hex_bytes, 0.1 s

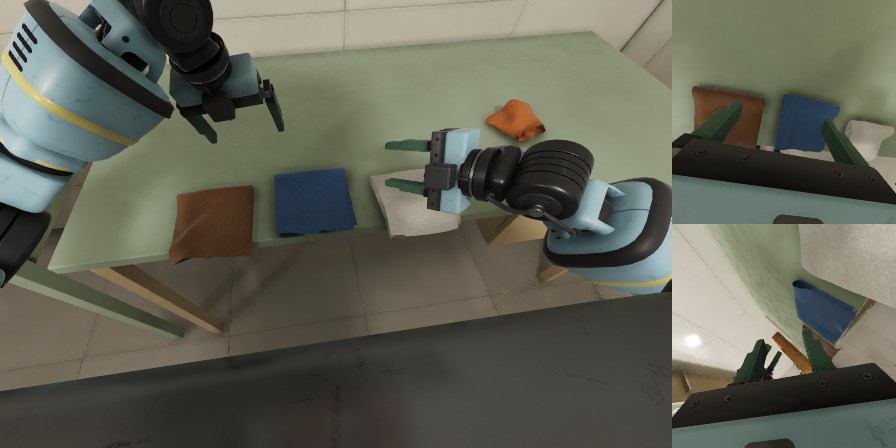R 96 335 324, -71 44 55, 7 82 -56, 50. L -158 318 392, 8 96 26, 99 -11 12, 110. Base. Head -8 58. Camera 1280, 0 85 53, 100 0 0

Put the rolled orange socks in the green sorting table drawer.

8008008008008008008B38008008008008008000008067ED801800800
